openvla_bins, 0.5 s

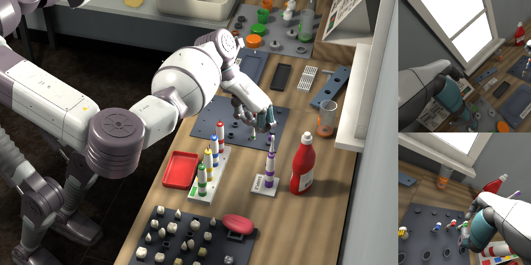R 144 -14 1801, 1 72 69, 74 46 -49, 11, tips 24 36 134, 26 80 136, 8 54 93. L 255 -501 1921, 2 73 68, -83 -37 41, 119, tips 21 13 152, 30 -130 154, 6 -130 154. Camera 1269, -2 -73 -68

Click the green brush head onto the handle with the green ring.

127 128 129 128 128 128 10 128 132 128 128 124 128 128 128 128 128 128 128 128 128 128 255 128 128 128 128 128 128 128 128 128
